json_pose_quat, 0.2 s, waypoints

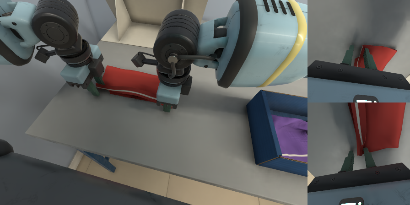R 470 33 20, 9 0 -100, 100 1 9, 29. L 473 261 21, 9 0 -100, 100 1 9, 29. Base. Head 14 55. Camera 230 18 362, 56 14 -82, 24 -97 0
{"right": {"position": [0.470, 0.033, 0.020], "rotation": [0.030, 0.703, 0.709, 0.032], "gripper": 0.029}, "left": {"position": [0.473, 0.261, 0.021], "rotation": [0.032, 0.702, 0.711, 0.029], "gripper": 0.029}, "base": [0.000, 0.000, 0.000], "head": [0.246, 0.961]}

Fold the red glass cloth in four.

{"right": {"position": [0.459, 0.034, 0.019], "rotation": [0.011, 0.704, 0.710, 0.008], "gripper": 0.035}, "left": {"position": [0.462, 0.261, 0.020], "rotation": [0.009, 0.702, 0.712, 0.008], "gripper": 0.035}}
